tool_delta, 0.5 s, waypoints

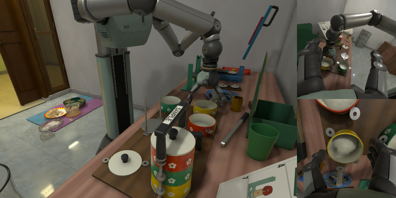R 251 330 682, 0 100 1, -92 -1 39, 116, tips 0 -67 145, 23 66 147, 0 66 147, -23 66 147. L 268 46 894, -43 7 -90, -87 -28 40, 126, tips 0 76 145, 23 -74 147, 0 -74 147, -23 -74 147. Camera 1107, -1 41 91, 100 2 0

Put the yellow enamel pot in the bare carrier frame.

R500500520500500500477t500501500i500481500m500481500r500481500 L500500500500500500500
